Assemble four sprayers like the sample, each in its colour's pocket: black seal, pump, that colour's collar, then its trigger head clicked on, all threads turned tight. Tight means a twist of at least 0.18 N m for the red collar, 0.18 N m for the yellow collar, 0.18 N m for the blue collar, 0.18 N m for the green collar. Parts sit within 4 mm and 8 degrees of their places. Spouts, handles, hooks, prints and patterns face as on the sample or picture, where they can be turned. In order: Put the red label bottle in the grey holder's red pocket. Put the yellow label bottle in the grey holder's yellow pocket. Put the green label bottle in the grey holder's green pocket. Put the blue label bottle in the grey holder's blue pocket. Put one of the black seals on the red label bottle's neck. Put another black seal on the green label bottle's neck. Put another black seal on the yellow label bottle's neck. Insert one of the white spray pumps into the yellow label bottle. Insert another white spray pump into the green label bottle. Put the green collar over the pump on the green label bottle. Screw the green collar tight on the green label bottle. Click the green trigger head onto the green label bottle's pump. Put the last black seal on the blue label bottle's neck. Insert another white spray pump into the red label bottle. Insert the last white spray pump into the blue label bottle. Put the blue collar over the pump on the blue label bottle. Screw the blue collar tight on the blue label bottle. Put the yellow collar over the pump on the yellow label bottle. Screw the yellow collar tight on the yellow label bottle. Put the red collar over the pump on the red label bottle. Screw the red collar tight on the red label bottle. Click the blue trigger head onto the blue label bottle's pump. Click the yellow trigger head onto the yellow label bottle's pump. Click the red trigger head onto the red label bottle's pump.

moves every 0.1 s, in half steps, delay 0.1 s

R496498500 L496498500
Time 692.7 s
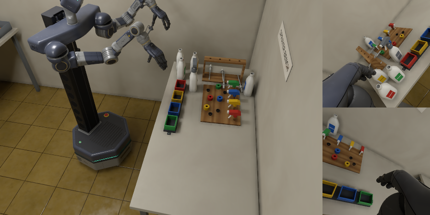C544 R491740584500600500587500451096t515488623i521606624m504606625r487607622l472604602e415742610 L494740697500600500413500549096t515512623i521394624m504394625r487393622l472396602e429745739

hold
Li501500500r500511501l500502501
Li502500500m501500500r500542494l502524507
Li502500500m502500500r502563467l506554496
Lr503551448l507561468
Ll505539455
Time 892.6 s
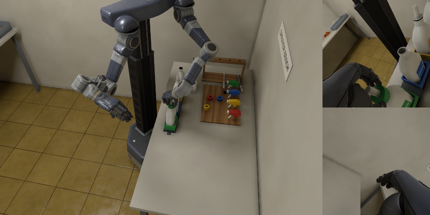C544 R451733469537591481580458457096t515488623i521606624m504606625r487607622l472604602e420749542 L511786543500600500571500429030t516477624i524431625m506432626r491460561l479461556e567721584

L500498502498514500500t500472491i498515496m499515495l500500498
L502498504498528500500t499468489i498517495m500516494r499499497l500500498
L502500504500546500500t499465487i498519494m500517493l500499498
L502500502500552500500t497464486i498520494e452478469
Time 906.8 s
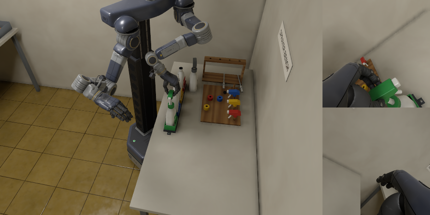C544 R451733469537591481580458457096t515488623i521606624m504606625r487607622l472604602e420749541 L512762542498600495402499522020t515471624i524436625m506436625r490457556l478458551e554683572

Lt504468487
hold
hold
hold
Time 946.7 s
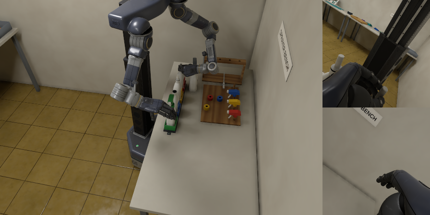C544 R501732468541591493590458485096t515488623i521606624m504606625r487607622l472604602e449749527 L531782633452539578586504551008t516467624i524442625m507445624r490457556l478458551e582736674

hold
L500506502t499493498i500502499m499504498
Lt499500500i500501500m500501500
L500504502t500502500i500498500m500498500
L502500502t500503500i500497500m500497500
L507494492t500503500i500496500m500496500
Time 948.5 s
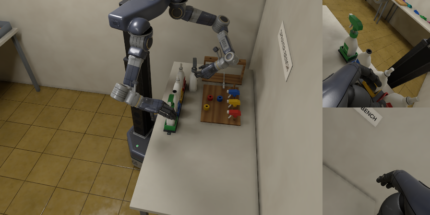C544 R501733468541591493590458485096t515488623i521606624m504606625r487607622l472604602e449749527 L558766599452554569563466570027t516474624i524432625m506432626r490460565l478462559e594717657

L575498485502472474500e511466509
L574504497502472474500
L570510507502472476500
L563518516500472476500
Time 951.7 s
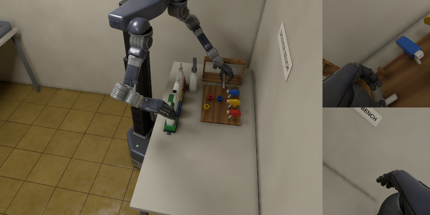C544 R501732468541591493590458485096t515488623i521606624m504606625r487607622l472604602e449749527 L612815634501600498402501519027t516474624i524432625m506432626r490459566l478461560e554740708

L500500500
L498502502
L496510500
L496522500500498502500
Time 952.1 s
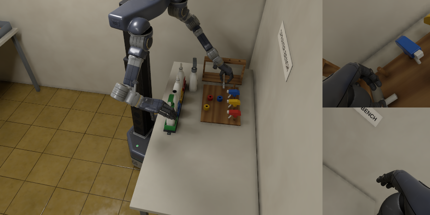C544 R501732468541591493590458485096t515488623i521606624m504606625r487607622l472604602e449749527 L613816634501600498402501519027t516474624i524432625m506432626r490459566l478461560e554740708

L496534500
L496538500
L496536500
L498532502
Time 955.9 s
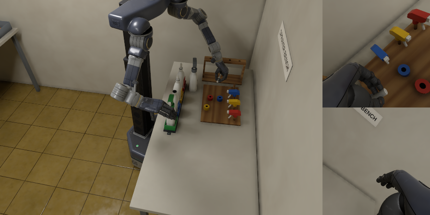C544 R501732468541591493590458485096t515488623i521606624m504606625r487607622l472604602e449749527 L596804623473596496411477539009t515467625i524442626m506442626r490458556l478458551e566727710

L452432473490522529500
L452432475490522527500
L454434475490524527500
L454436475490522529500
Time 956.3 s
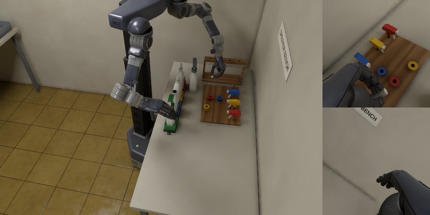C544 R501732468541591493590458485096t515488623i521606624m504606625r487607622l472604602e449749527 L585789617454589496425464556009t515467625i524442626m506442626r490458556l478458551e573717710

L454438473488522529500
L454440473488522527500
L454442473488522527500
L452446473488522527500
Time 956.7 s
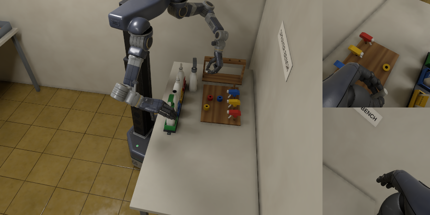C544 R501732468541591493590458485096t515488623i521606624m504606625r487607622l472604602e449749527 L575774611436577499445455571009t515467625i524442626m506442626r490458556l478458551e577715707

L452450471488522527500e520510469
L452454469488522527500e520512465
L450458468488522527500e519518461
L450460466488520527500
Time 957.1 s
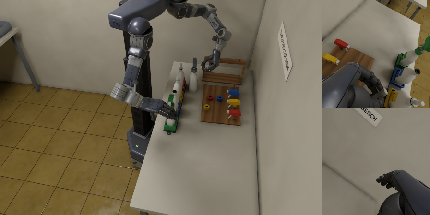C544 R501732468541591493590458485096t515488623i521606624m504606625r487607622l472604602e449749527 L564763604422562505468453582009t515467625i524442626m506442626r490458556l478458551e581717701

L448464466488520527500
L448468464488520527500
L448472464486520527500
L448474464486522527500
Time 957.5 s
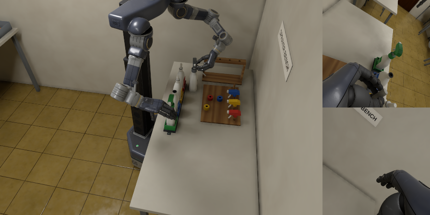C544 R501732468541591493590458485096t515488623i521606624m504606625r487607622l472604602e449749527 L552754596412546513491457590009t515467625i524442626m506442626r490458556l478458551e584723691

L448474462488522527500e508528438
L448474462488520527500e504526438
L448476464486520527500e498528438
L448476466486520527500e494530435
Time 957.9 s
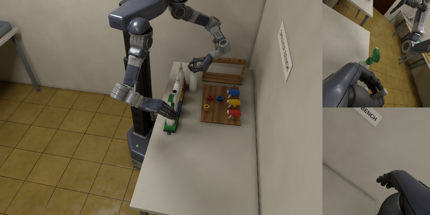C544 R501732468541591493590458485096t515488623i521606624m504606625r487607622l472604602e449749527 L542748589408531523512465593009t515467625i524442626m506442626r490458556l478458551e585730678

L448476466486520527500e491528433
L448478466486518527500e489526433
L450480466486518525500
L456482471488518523500
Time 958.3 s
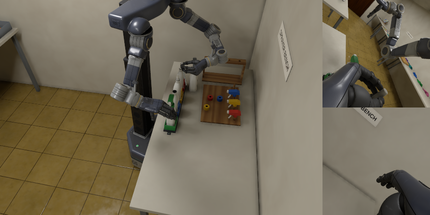C544 R501733468541591493590458485096t515488623i521606624m504606625r487607622l472604602e449749527 L530742580408512537534482592009t515467625i524442626m506442626r490458556l478458551e584736663

L462484475491516521500
L467490480491512517500
L475496486493508512500
L484500493495506508500
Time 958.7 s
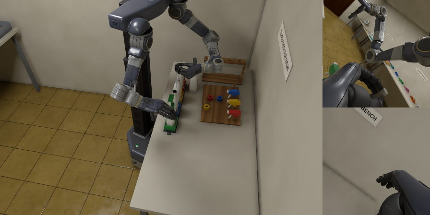C544 R501733468541591493590458485096t515488623i521606624m504606625r487607622l472604602e449749527 L521738574412502548548496588009t515467625i524442626m506442626r490458556l478458551e580740650

hold
hold
hold
hold
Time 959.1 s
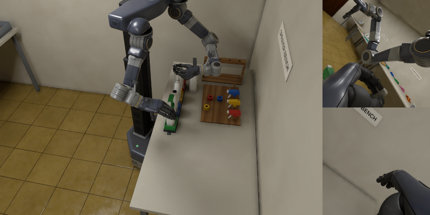C544 R501733468541591493590458485096t515488623i521606624m504606625r487607622l472604602e449749527 L519738572413499550550500587009t515467625i524442626m506442626r490458556l478458551e579740647

L498502500500500496500
L498506498499500492500
hold
hold
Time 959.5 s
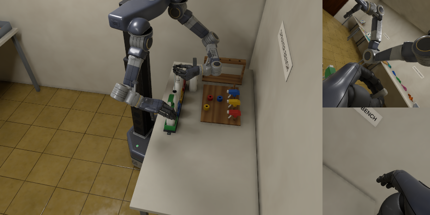C544 R501733468541591493590458485096t515488623i521606624m504606625r487607622l472604602e449749527 L519739572413503550550498587009t515467625i524442626m506442626r490458556l478458551e579740646

hold
L500502504
L500504504502500502500
L500506504
L500508502
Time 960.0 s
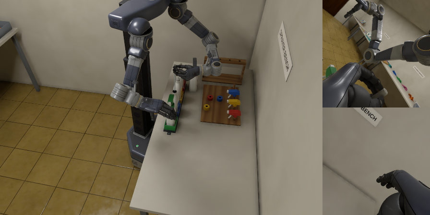C544 R501733468541591493590458485096t515488623i521606624m504606625r487607622l472604602e449749527 L519740572413502550550498587009t515467625i524442626m506442626r490458556l478458551e579740646

L500512502
L500514504e500498500
L500514504
L500512504
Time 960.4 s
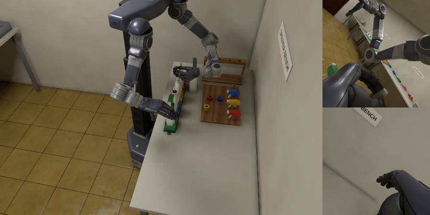C544 R501732468541591493590458485096t515488623i521606624m504606625r487607622l472604602e449749527 L519742572413501550550498587009t515467625i524442626m506442626r490458556l478458551e578740646

L498508504
hold
hold
hold
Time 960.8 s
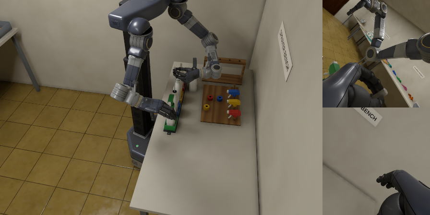C544 R501733468541591493590458485096t515488623i521606624m504606625r487607622l472604602e449749527 L519744572413501550550498587009t515467625i524442626m506442626r490458556l478458551e578741646

L500514502498500500500t501487496i499506498m499507497
L500530502t501486495
L500548502498500500500t501485495i499508498m499508496r500499500
L500560502m500508496e487510491
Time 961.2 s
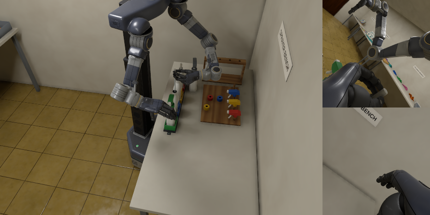C544 R501733468541591493590458485096t515488623i521606624m504606625r487607622l472604602e449749527 L520749572413502550550499587008t515466624i524442626m506442626r490457556l478458551e577742646

L498568504e487510487
L500570504e483510485
L500564502e483510483
L498554502e485508483
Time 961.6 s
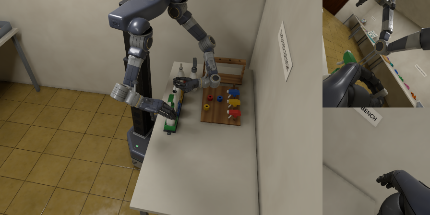C544 R501732468541591493590458485096t515488623i521606624m504606625r487607622l472604602e449749527 L520764572413502550550499587008t515466624i524443626m506443626r490457556l478458551e573744643

L498548502e485504483
L500542504e487502481
L500536504
L500532502
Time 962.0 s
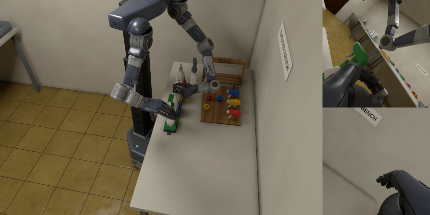C544 R501733468541591493590458485096t515488623i521606624m504606625r487607622l472604602e449749527 L520775572413502550550499587008t515466624i524443626m506443626r490457556l478458551e570746639

L500526502
L498522502
L498518502
L500514502
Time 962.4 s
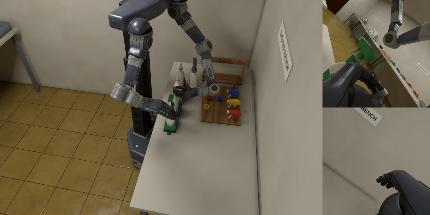C544 R501733468541591493590458485096t515488623i521606624m504606625r487607622l472604602e449749527 L520781572413502550550499587008t515466624i524443626m506443626r490457556l478458551e568747636

L500510502
L500510504
hold
hold
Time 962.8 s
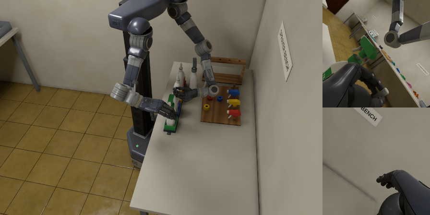C544 R501732468541591493590458485096t515488623i521606624m504606625r487607622l472604602e449749527 L520782571413502550550500587008t517466624i525443626m507443625r490457556l478458551e567747634

hold
Lt499492498i499504499m500504499
L500502504t499500500i500500501m500500501
L498500504t500502500i500499500m500498500
L500498502t500503500i500497499m500497499
R490492501502502502500 L510498497500500498500t500504500i500496499m500496499
R480488499504506506500 L521498491498500496500t499507500i500490500m500491500r500501502l500501501
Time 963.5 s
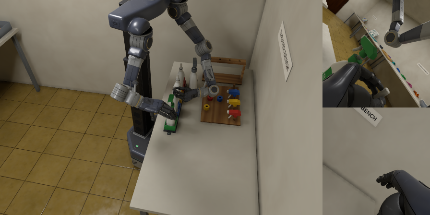C544 R501733468541591493590458485096t515488623i521606624m504606625r487607622l472604602e449749527 L520782571413502550550499587012t517468625i525441626m507441625r490457556l478458551e567747635

R470486494503510508500 L527496492495500492500t499514500i499484500m500485500r500500504l501503503
R463484491505512510500 L532498494491500487500t498514499i499484499m500484500r500501505l500501504
R455482491507514515500 L540504499489500481500t499510500r500503505l500501503
R449482490507518517500 L548508503487500479500r500503504l500499504e526474502
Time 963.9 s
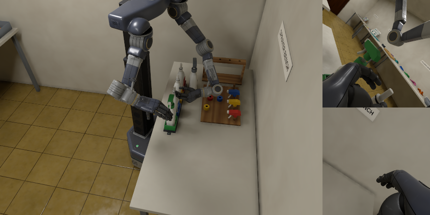C544 R496730466536593494590463479096t515488623i521606624m504606625r487607622l472604602e446746524 L525782569414507550550499587034t516478625i524428626m507429625r490457559l478460553e569744632

R443482488509522517500 L555512510486500475500r500502503l501501504
R439484488509524519500 L559516516484500471500r500500502l501501504
R439490490509528519500 L558518524482500471500m499500500r500500502
R440500492509530519500 L560520528480500469500
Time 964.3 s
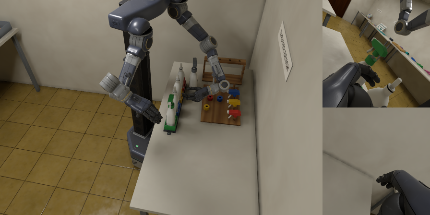C544 R482727462522598495590478461096t515488623i521606624m504606625r487607622l472604602e441740521 L538786571418531548550499587049t516486625i524421625m507421625r490460564l479461558e575739635

R444510498507528519500 L560522530480500469500r500500501
R450518503505528516500 L558522532482500469500
R460520503505526512500 L556522532482500469500e523486544
R468516504505522510500 L556524532482500469500e521486546
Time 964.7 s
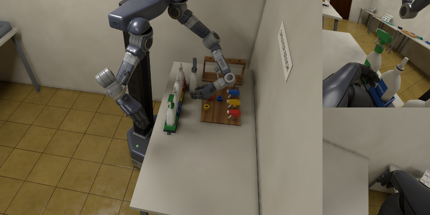C544 R469729461508600498580493441096t515488623i521606624m504606625r487607622l472604602e437739523 L552792577428556541549499587049t516486625i524421625m506421625r490460565l479461559e580737645

R474512502503516510500 L556524534482500469500e517490547
R482508503501512508500 L556522534482502469500
R490502503 L558522534482502469500
L556522534482500469500
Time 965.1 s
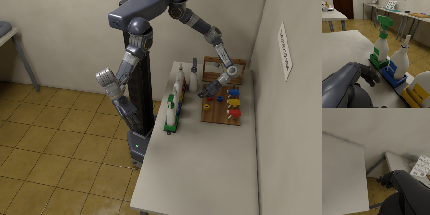C544 R463732461500600500572500430096t515488623i521606624m504606625r487607622l472604602e435740525 L565798583444576533549499587049t516486625i524421625m506421625r490460565l479461559e584735656

R498498502 L556522534482500469500
L556522534482500471500e499496550
L556522534482500471500e497498550
L556524534482500469500e491502549
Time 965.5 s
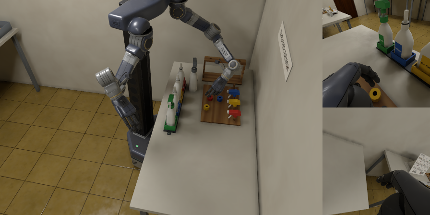C544 R463732461500600500571500430096t515488623i521606624m504606625r487607622l472604602e435739525 L578804590464591521549499587049t516486625i524421625m506421625r490460565l479461559e584735667

L554524534482500469500e487506547
L552522534482500471500e483506543
L544520529486502475500
L536520525488500477500
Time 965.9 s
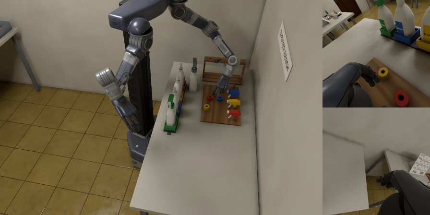C544 R463732461500600500571500430096t515488623i521606624m504606625r487607622l472604602e435739525 L592810596486599508549500587049t516486625i524421625m506421625r490460565l479461559e581736678

L529516518489500483500
L521510513493500487500
L511506509
L502502504
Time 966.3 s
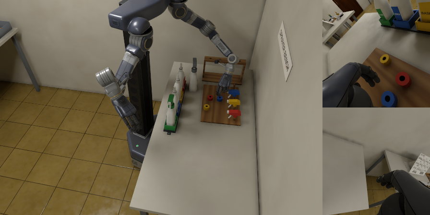C544 R463732461500600500571500430096t515488623i521606624m504606625r487607622l472604602e435739525 L599814600500600500549500587049t516486625i524421625m506421625r490460565l479461559e577737683

hold
hold
L498512500
L498524500
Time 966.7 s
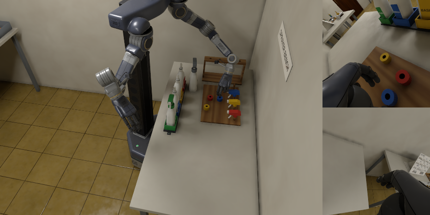C544 R463732461500600500571500430096t515488623i521606624m504606625r487607622l472604602e435739525 L599814600501600500549499587049t516486625i524421625m506421625r490460565l479461559e577738683

L498534500
L498538500498502500500
L498536500
L498530502
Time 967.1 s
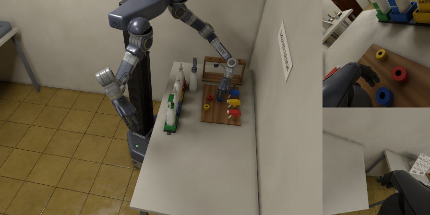C544 R463732461500600500571500430096t515488623i521606624m504606625r487607622l472604602e435739525 L599822600500600500550500587049t516486625i524421625m506421625r490460565l479461559e576741680

L498524502
L500518502e503502490
hold
L500502504
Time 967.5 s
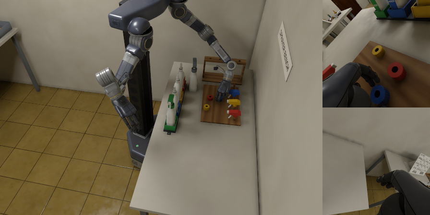C544 R463732461500600500571500430096t515488623i521606624m504606625r487607622l472604602e435740525 L599827600500600500550500587049t516486625i524421625m506421625r490460565l479461559e575743677

hold
hold
Lt499495499i500504500m500504500
Lt499488499i500512500m500512500
Lt500492500i500509500m500508500
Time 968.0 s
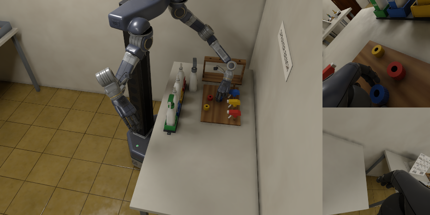C544 R463732461500600500571500430096t515488623i521606624m504606625r487607622l472604602e435740525 L599827600500600500550500587049t516485625i524421625m506421625r490460565l479461559e575743677

Lt500496500i500501500m500501500r500499500
Lt501492499i499501500m500501499r500499498l500500498
Lt501489497i499503499m500504498r500500497l501500497
Lt501491498r500500497
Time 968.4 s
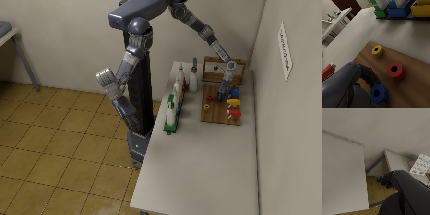C544 R463732461500600500571500430096t515488623i521606624m504606625r487607622l472604602e435740525 L599827600500600500550500587034t515477624i524428625m506428625r490460565l479461559e575743677

Lt500491498i500507499m500507498r500500497l501499497
Lr500500497
Lr500500497l500500498
Lt500490498i499505499r500500497l500500498
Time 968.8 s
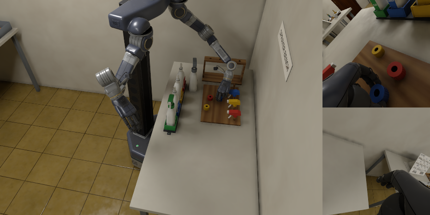C544 R463732461500600500571500430096t515488623i521606624m504606625r487607622l472604602e435740525 L599827600500600500550500587032t515476624i524429625m506429625r490460561l479460555e575743677

L498498502
L498490502m500505499r500499498l500499498
L498480500
L494470498500496500500
